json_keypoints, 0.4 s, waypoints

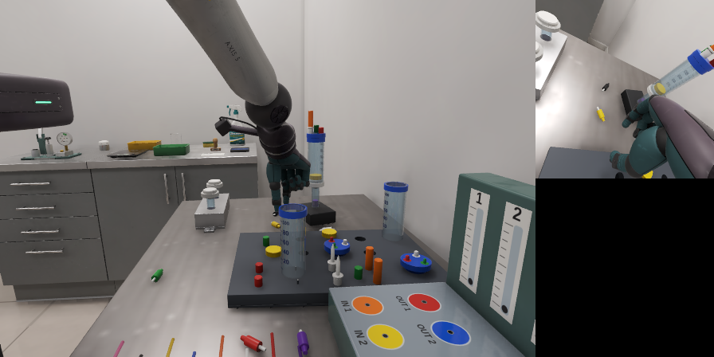R 500 295 83, 0 1 -100, 17 99 1, 25, tips 15 19 124, 15 75 125, 6 43 74, -10 40 66, -22 39 60. Base. Camera 594 -337 290, -19 95 -23, 98 19 -3
{"arm": {"points": [500.6, 293.4, 203.0, 496.3, 272.6, 82.8, 503.8, 316.8, 83.2], "thumb": [15.0, 19.2, 124.1], "index": [15.3, 74.6, 125.2], "middle": [6.3, 43.4, 73.9], "ring": [-9.8, 39.9, 65.9], "little": [-21.5, 39.2, 59.9]}, "base": [0.0, 0.0, 0.000]}

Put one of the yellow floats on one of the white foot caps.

{"arm": {"points": [595.3, 272.1, 166.5, 588.6, 252.5, 46.2, 603.8, 294.8, 46.9], "thumb": [15.2, 19.0, 124.1], "index": [15.3, 74.7, 125.1], "middle": [6.3, 44.0, 74.1], "little": [-20.4, 39.2, 59.3]}}
